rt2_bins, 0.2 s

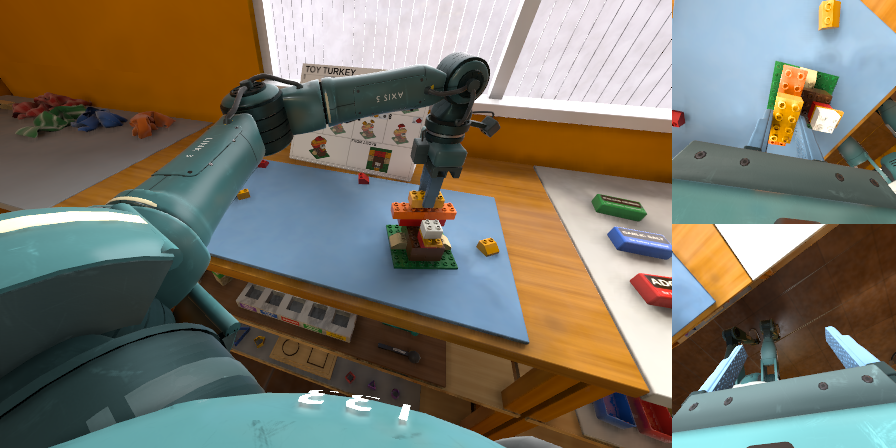R 359 -319 300, 0 0 -100, 0 -100 0, 110. L 540 166 121, 0 0 -100, -80 -59 0, 30. Base. Head 38 41. Camera 96 51 415, 59 46 -66, 61 -79 0

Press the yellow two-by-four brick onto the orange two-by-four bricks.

0 128 128 128 128 128 128 0 128 128 124 128 128 128 255 128 128 128 128 128
